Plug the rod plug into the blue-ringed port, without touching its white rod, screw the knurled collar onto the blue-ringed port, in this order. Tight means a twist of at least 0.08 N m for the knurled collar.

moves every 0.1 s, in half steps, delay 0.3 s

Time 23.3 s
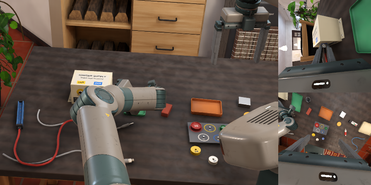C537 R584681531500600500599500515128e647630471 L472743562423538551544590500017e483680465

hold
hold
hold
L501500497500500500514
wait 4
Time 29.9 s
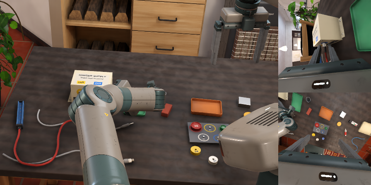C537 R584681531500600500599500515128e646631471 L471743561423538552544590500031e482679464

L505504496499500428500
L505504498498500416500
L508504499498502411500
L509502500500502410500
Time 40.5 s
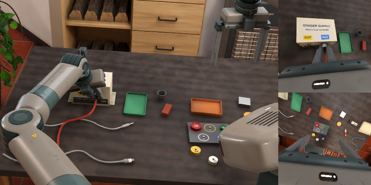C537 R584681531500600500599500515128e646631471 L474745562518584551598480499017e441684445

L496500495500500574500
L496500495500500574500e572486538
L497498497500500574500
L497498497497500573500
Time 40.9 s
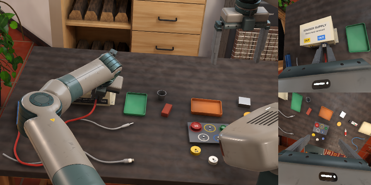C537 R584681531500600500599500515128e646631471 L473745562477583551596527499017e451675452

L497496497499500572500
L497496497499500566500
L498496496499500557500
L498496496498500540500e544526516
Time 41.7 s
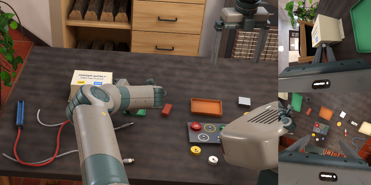C537 R584682531500600500599500515128e646630471 L472743562424540552547588500022e481678464

L505504498499500472500
L505504498499500448500
L505504498499500428500e394470463
L505504498499502418500
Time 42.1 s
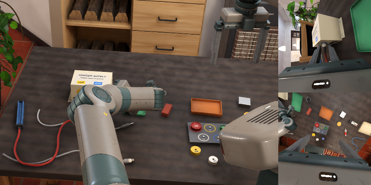C537 R584682531500600500599500515128e647630472 L471744561425541552548588500031e482679464

L509502496498502411500
L510500498499502409500
L513500499499500409500
L511500500500500410500e405540443
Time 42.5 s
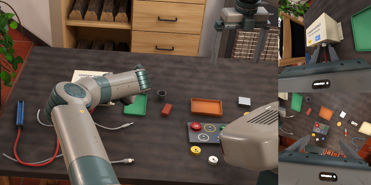C537 R584681531500600500599500515128e647630471 L472745561449569551580560499031e467673460

L511498500500502410500e417550445
L508496499500502410500
L508496499502502410500
L508496499501500408500
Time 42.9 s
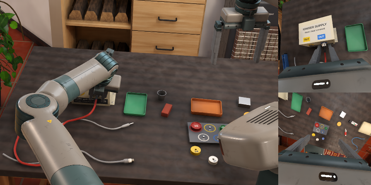C537 R584681531500600500599500515128e647630471 L474745561499587550600502499031e446677449

L508496499502500410500
L508496499502500414500
L507496497501500419500
L508496494499502428500
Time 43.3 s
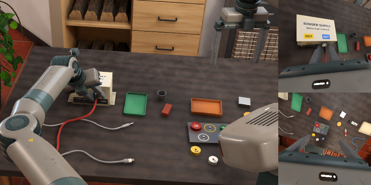C537 R584681531500600500599500515128e647631471 L475744561545575549586449498031e440691443

L510498493500502441500
L511498491500502456500
L510500489499500474500
hold
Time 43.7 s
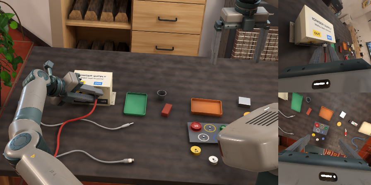C537 R584681531500600500599500515128e647631471 L475743562571551548558419499031e444702444

hold
L505498491500500500500
hold
L507498490
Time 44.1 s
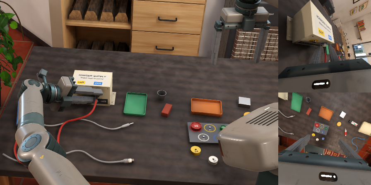C537 R584682531500600500599500515128e647631471 L476743561579539548545411498031e450705448

L508498488500500500477
hold
hold
hold
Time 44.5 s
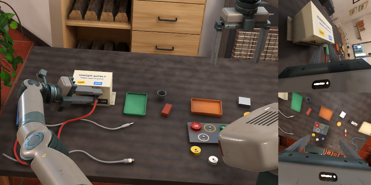C537 R584682531500600500599500515128e647631471 L476743562579538548545410498030e452705449

L505498491500500504500
L503498492501498517500
L502500495501498532500
L500502496503498551500e446468471
L498502496502498565500
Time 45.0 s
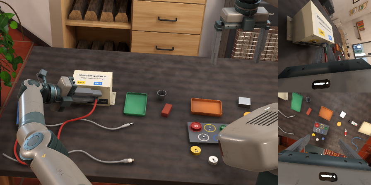C537 R584681531500600500599500515128e647631471 L476743562579539548545411498017e452705449

L498502496502498574500
L498502496502500574500
L498502496502500574500
L498502496502502574500
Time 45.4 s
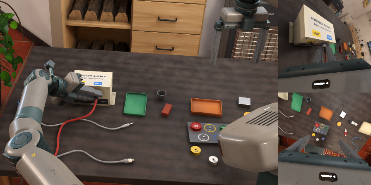C537 R584681531500600500599500515128e647631471 L475744562565559549568427498017e443699444

L498502496502502574500
Re469498505 L500500496502502574500e533442525
L500500496500500574500
L500500496500500574500
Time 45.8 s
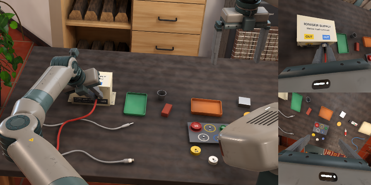C537 R584682531500600500599500515128e647631471 L474744562525583550596472499017e442683446

L500500496499500572500
L500498496499502572500e571482541
L500498496499500572500
L500498496498500575500
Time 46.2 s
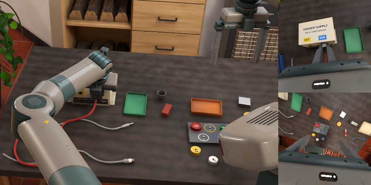C537 R584682531500600500599500515128e647631472 L473744562484584552598519499017e452673452

L500498496498500575500
L501496497499500572500e586524532
L501496497500500564500
L503496497499500553500
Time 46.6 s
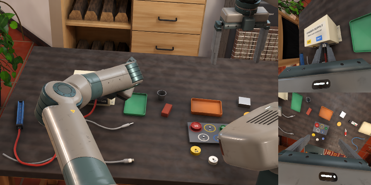C537 R584681531500600500599500515128e647631471 L473744562447567552579562500017e469672460

L503498497498500536500e528540509
L505498496498500521514
hold
R503500497
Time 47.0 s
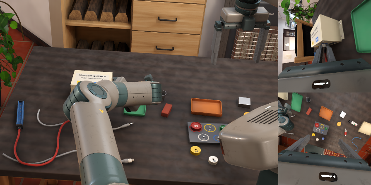C537 R584681531500600500599500515128e647630471 L472743562427545552552585500017e481676464

hold
L502504499501500497500
L502504499499500483500
L501504497500500465500
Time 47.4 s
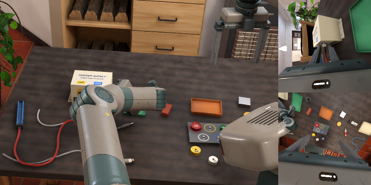C537 R584681531500600500599500515128e647630471 L472743562423538552544590500031e483679465

L503502497499500444500
L503504497500500426500
L505504498500502415500
L507504497500502410500
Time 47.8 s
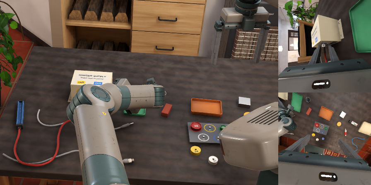C537 R584682531500600500599500515128e646631471 L473744562427545551552585500031e480678464

L510502498499502409500
L510502498499502409500e397528445
L509500500500502410500
L509498500500502410500
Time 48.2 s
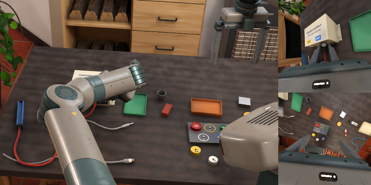C537 R584681531500600500599500515128e646631471 L473745561457574551586551499031e461674457

L508500499500502410500
L506498499499500409500
L506496499499500409500
L506496499500500410500
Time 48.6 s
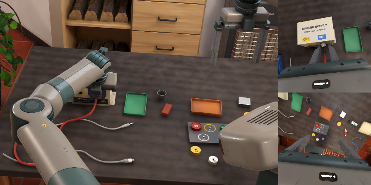C537 R584681531500600500599500515128e647630471 L475745561509586550600491498031e443683446

L508496499502500416500
L509496496500500421500
L510498493501502434500
L509498492502502449500
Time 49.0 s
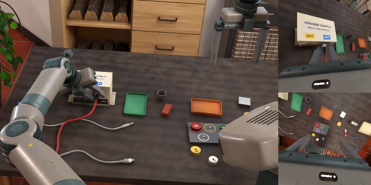C537 R584681531500600500599500515128e647630471 L475744562548573549584445499031e441694444

L512498488501502462500
L512496488498500477500
L510498489500500489500
hold
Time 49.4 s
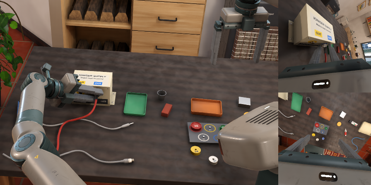C537 R584682531500600500599500515128e647630471 L475744562574546548554416498031e448704446

hold
hold
hold
L508498488498500501477
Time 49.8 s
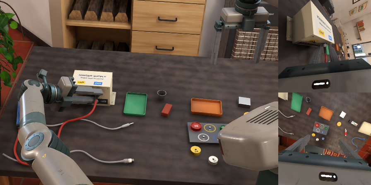C537 R584681531500600500599500515128e647630471 L476743562579538548544410498031e453705449

hold
hold
hold
hold
L505498491501498508500
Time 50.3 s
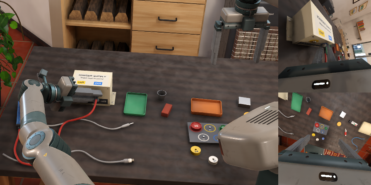C537 R584681531500600500599500515128e647630471 L476743562579538548544410498017e453704450

L503500492500498520500
L501500493502498534500
L500502496502498549500e450470476
L498504496501498563500
L498504496501500572500
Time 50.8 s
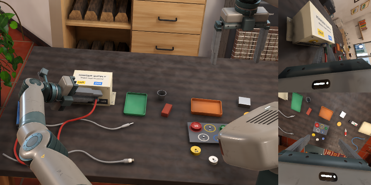C537 R584681531500600500599500515128e647630471 L476744562576544548551414498017e448704446

L497504497502500574500
L497504497502500574500
L497502497502500574500
L497502497502502574500
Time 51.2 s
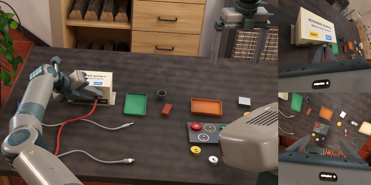C537 R584681531500600500599500515128e647631471 L475744562556566549577436499017e442697444

L497502497500502574500e530442524
R504502498 L497502497500502574500
L497500497500500574500
L497500497500500574500
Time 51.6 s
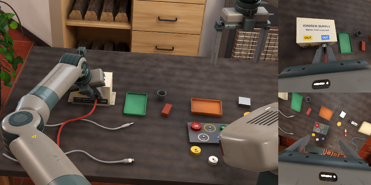C537 R584682531500600500599500515128e647631472 L474745562519584551598478499017e442684446

L497500497500500574500
L497498497498500575500
L497498497498500575500e582502538
L497498497498500575500
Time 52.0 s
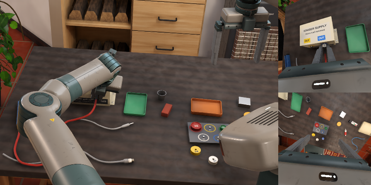C537 R584682531500600500599500515128e647631472 L473745562478583552597526499017e452675453

L497496497498500571500
R501502497 L498496496500500564500
L498496496500500550500
L501496497499500533500
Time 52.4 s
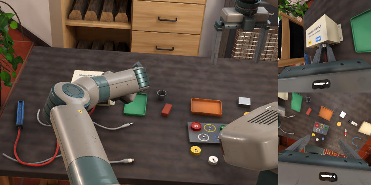C537 R584682531500600500599500515128e647630472 L472744562439560552570572500017e473675462

L501498497499498518514
hold
hold
L504502498
